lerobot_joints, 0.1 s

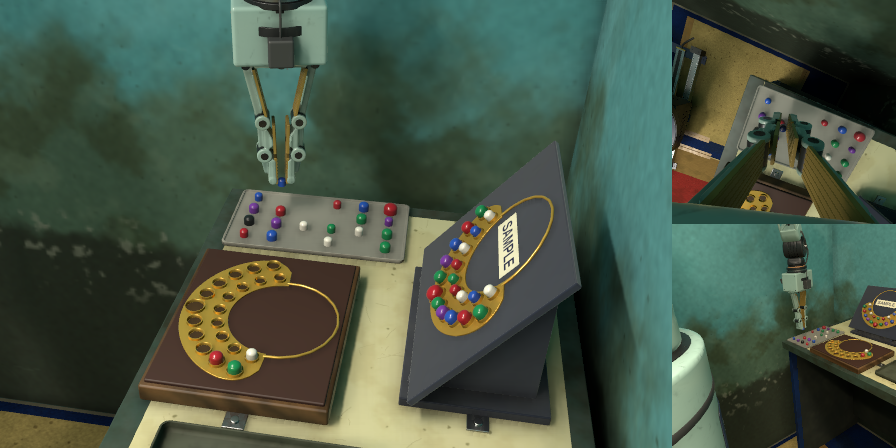R joints -36 59 91 -1 29 -68, 723 505 76, 1 0 -100, 97 26 1, 10. Torso joints 229. Camera 933 -467 639, -11 83 -55, 99 15 3
{"j1.pos": -36.2, "j2.pos": 59.2, "j3.pos": 91.0, "j4.pos": -0.7, "j5.pos": 29.3, "j6.pos": -68.2, "grip.pos": 6, "t1.pos": 228.5}

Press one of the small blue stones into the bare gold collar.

{"j1.pos": -32.9, "j2.pos": 57.4, "j3.pos": 95.1, "j4.pos": 0.0, "j5.pos": 27.4, "j6.pos": -72.1, "grip.pos": 0, "t1.pos": 228.4}
